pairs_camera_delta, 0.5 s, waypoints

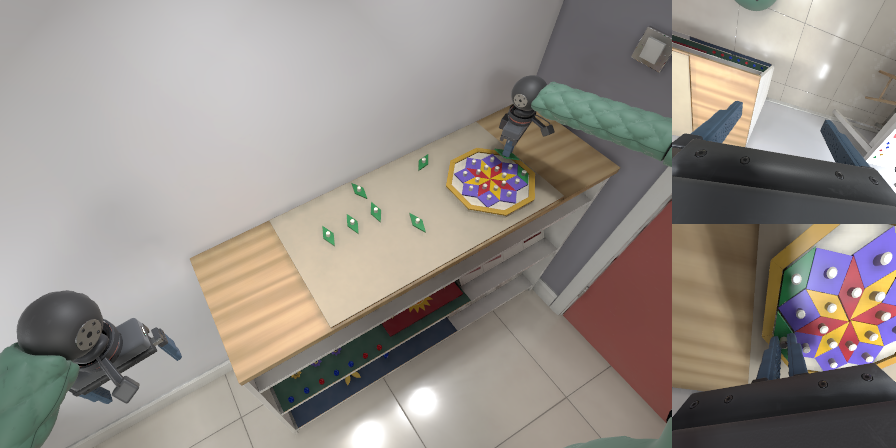R 523 -223 1244, 8 57 82, -60 68 -42, 11. L -321 246 675, 8 58 81, -83 49 -27, 110. Base. Camera 990, -8 -57 -82

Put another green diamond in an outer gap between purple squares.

R: position x=+2 y=+8 z=+14 rotation rx=+2.5 ry=+2.1 rz=-1.7 grip=-11 | L: position x=+0 y=+0 z=+0 | base forward=+0 left=+0 turn_left=+0.0
